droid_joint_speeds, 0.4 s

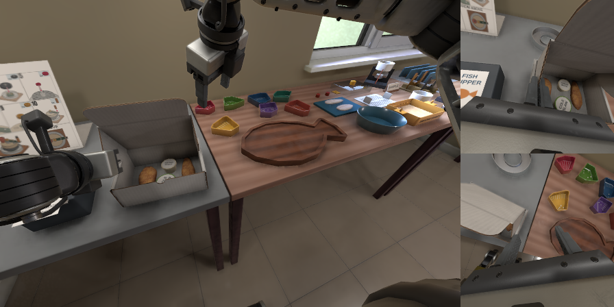R joints 117 32 -93 101 -89 85 31, 494 -97 258, 45 3 -89, 56 -79 25, 70. L joints 84 55 -91 136 -151 80 84, 473 169 135, 82 -3 -57, -3 -100 0, 2. Torso joints 390. Base. Camera 120 -24 410, 71 -21 -67, -28 -96 0

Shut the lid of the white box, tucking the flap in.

[0.01, -0.30, 0.06, -0.48, 0.12, 0.12, -0.88, 0.36, 0.00, 0.00, 0.00, 0.00, 0.00, 0.00, 0.00, 1.00, 0.000, 0.000, 0.000, 0.000]
